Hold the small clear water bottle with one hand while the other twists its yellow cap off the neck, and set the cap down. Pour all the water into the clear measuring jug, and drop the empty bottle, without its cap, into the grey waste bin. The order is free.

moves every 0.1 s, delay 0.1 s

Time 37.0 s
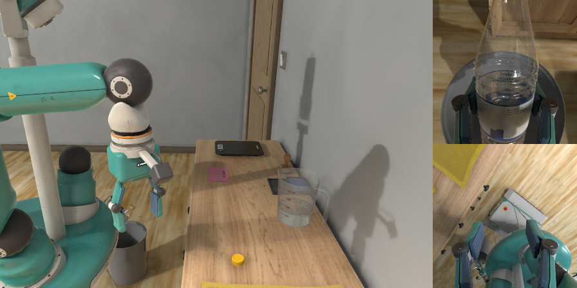C522 R468582364500600500425500434058e398538368 L380755600580560502502500400058e352659561

R500519500e500520500 L500519500e500519500
R500519500e500520500 L500519500e500520500
R500519500e500520500 L499519501e500520500
R500519500e500521500 L499519500e500520500
R500520500e500521500 L500520500e500521500
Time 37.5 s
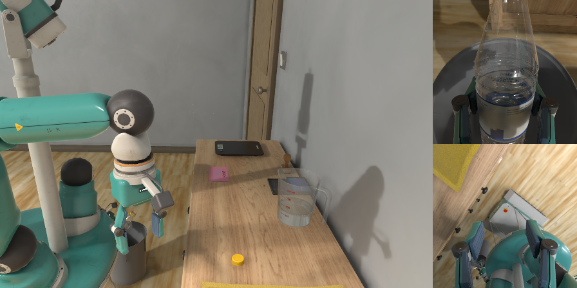C522 R468594364500600500425500434058e398549368 L380766600580561502503500400058e352671561

R500519500e500521500 L500519500e500519501
R500515500e501521500 L500516500e499514504
R500510500e501517500 L500510500e499508505
R500506500e501509500 L500505500e499505503
hold
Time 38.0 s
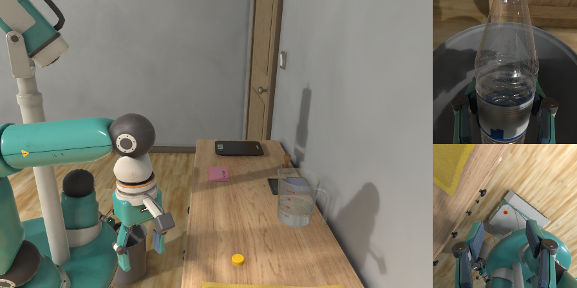C522 R468602365500600500425500434058e398561368 L380775600580560502503500400058e352679563

hold
L500500500500500500538
hold
hold
hold
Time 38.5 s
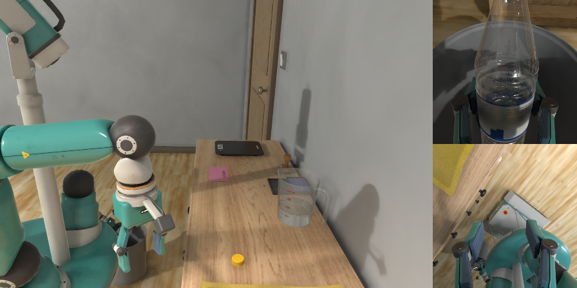C522 R468603365500600500425500434058e398561368 L380775600580560502503500400060e352680563

hold
hold
hold
hold
L500498500
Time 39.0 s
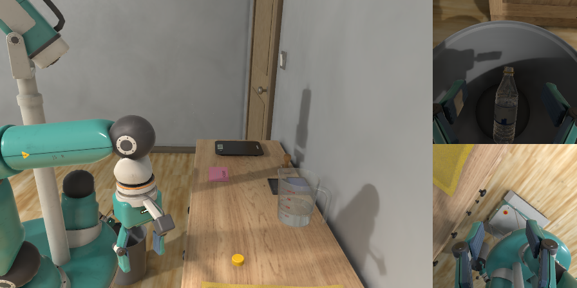C522 R468603364500600500425500434058e398561368 L380775600580560502503500400096e352680563

L500492500
L500484500
L500472500
L500462499
L500460500
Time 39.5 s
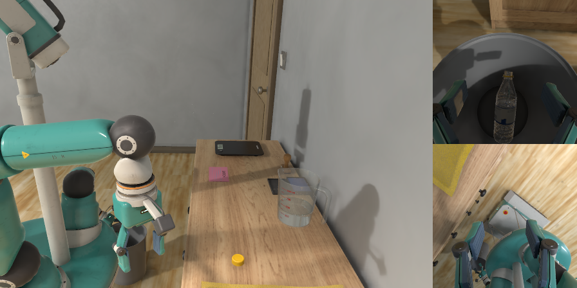C522 R468603365500600500425500434058e398561368 L380766600580560502503500400096e351670567

L500463500
L500471499
L500479499
L501488500
hold
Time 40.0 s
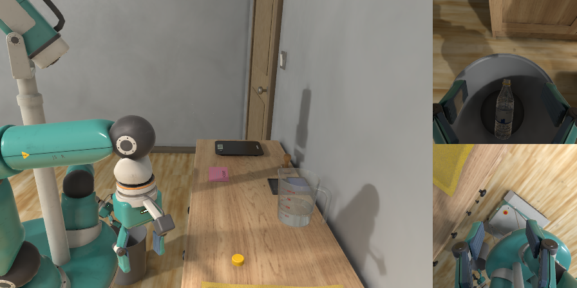C522 R468603364500600500425500434058e398561368 L380750599579561502503500400096e350650573

L500499500
hold
hold
hold
hold
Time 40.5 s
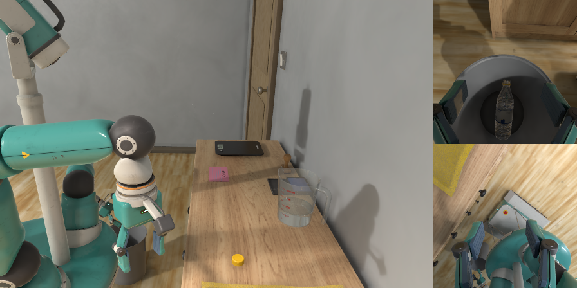C522 R468603364500600500425500434058e398561368 L380750599580560502503500400096e350649573

hold
hold
hold
hold
hold
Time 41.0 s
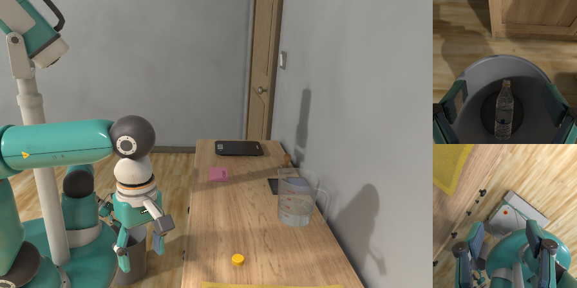C522 R468603364500600500425500434058e398561368 L380750599580560502503500400096e350649573

hold
hold
hold
hold
hold
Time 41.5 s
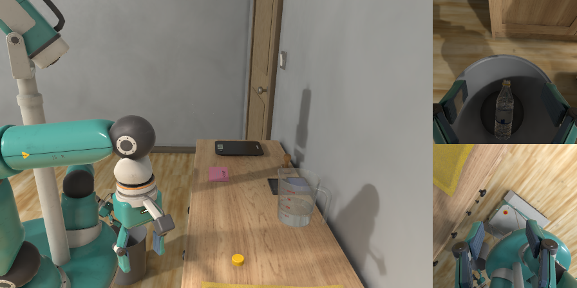C522 R468603364500600500425500434058e398561368 L380750599580560502503500400096e350649573

hold
hold
hold
hold
hold
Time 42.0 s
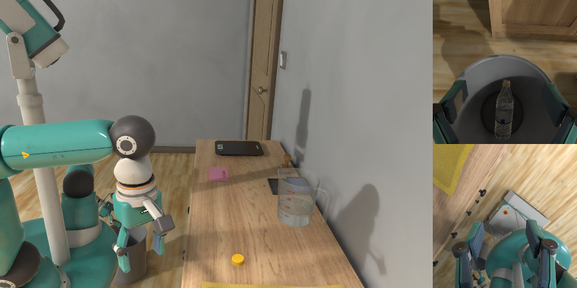C522 R468603364500600500425500434058e398561368 L380750599580560502503500400096e350649573

done
